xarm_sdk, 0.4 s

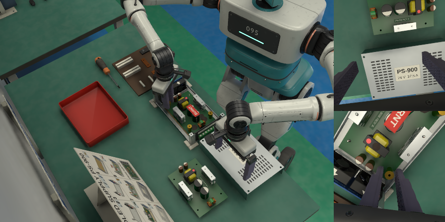R 408 -184 49, 0 0 -100, 97 24 0, 24. L 519 191 167, 0 0 -100, -26 -97 0, 128. Base. Camera 1035 475 1267, -40 -43 -81, -65 75 -8
right.set_servo_cartesian([408.3, -183.9, 49.3, 179.7, -0.2, 104.1])
right.set_gripper_position(162)
left.set_servo_cartesian([518.8, 191.4, 167.4, -179.9, -0.1, -14.9])
left.set_gripper_position(850)
base.move(0.0, 0.0, 0.0)

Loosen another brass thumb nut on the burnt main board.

right.set_servo_cartesian([408.4, -184.0, 49.0, 180.2, 0.0, 79.8])
right.set_gripper_position(3)
left.set_servo_cartesian([518.7, 191.4, 167.2, -179.9, -0.1, -14.9])
